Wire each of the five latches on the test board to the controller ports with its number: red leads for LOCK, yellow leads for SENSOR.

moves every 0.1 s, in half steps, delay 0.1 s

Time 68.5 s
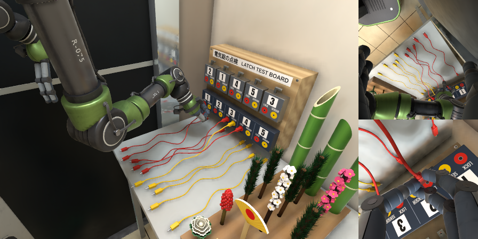C535 R530619433556565551477453585000t500494642i512513646m488496642e454571343 L415566391521597509521486597126t500575645i512426647m488426647e345571333

R522498510
R516498509
R511498505
R507496504t500523486i500467480
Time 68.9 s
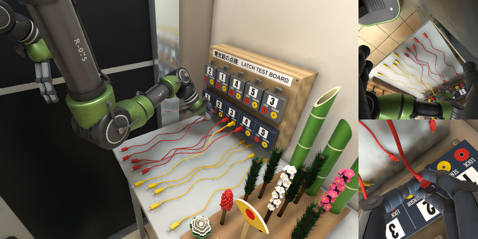C535 R534619436554564554472452584000t500494642i512513646m488496642e456571345 L415566391521597509521487597126t500575645i512426647m488426647e345571334

R506496502
R508498502
R511500505
R518500509
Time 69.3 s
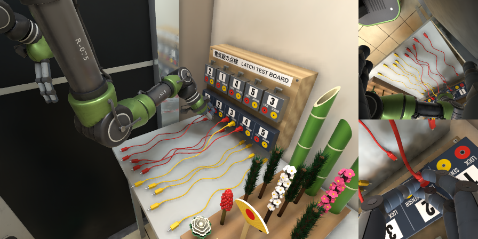C535 R536619436554564554472452584000t500494642i512513646m488496642e457570347 L415566391521597509521486597126t500575645i512426647m488426647e345571333

R523500515
R528498518
R528498518t500527482i500472486
hold
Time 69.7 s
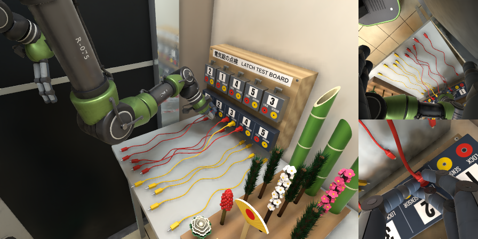C535 R538620438554564554472453584000t500494642i512513645m488496642e458570349 L414566391521597509521486597126t500575645i512426647m488426647e345571333

hold
hold
hold
R505496504
